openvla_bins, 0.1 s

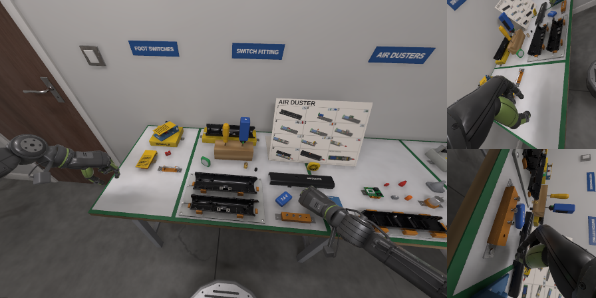R 342 194 662, 43 4 90, -82 -40 41, 0, tips 15 41 124, 16 56 126, 7 44 68, -10 41 61, -21 40 55. L -411 106 597, 0 71 70, -81 41 -42, 18, tips 15 -24 124, 15 -70 125, 6 -43 74, -10 -40 66, -22 -39 60. Base. Camera 637, 0 -71 -70

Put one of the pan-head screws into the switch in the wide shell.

128 131 130 128 128 128 0 128 128 128 128 128 128 128 128 128 128 128 128 128 128 128 128 128 128 128 128 128 48 128 128 128 128 128 128 128 128 128 128 128 128 128 128 128 128 128 128
